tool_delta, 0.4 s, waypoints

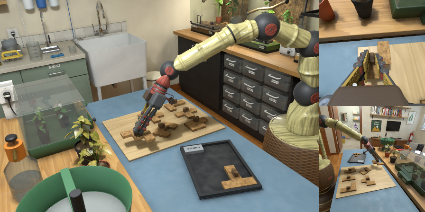R -129 632 1074, -53 82 -23, -41 0 91, 15. Base. Camera 1524, -3 44 90, 100 6 0

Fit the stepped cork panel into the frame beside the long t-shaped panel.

R522410500468500547493 B500500500
